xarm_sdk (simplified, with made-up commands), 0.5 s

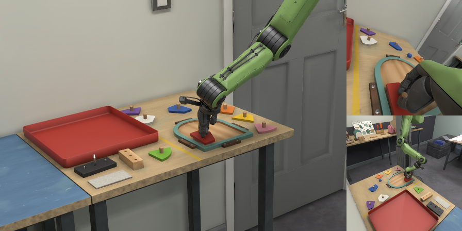R 260 -505 41, -6 -18 -98, -86 -50 14, 7, tips 15 36 124, 24 56 125, 6 58 125, -10 41 62. Base. Camera 1661 488 727, -74 -58 -34, -61 79 -4
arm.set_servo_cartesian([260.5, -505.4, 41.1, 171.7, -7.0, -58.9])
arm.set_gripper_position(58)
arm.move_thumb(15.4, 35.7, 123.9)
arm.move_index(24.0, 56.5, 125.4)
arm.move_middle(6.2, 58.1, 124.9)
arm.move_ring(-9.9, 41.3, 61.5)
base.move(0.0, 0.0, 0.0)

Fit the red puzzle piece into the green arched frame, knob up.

arm.set_servo_cartesian([262.1, -505.2, 29.8, 172.3, -6.6, -59.0])
arm.set_gripper_position(29)
arm.move_thumb(15.3, 37.3, 123.9)
arm.move_index(23.6, 55.1, 124.7)
arm.move_middle(6.1, 56.5, 124.4)
arm.move_ring(-10.0, 41.3, 61.5)
base.move(0.1, 0.0, 0.0)
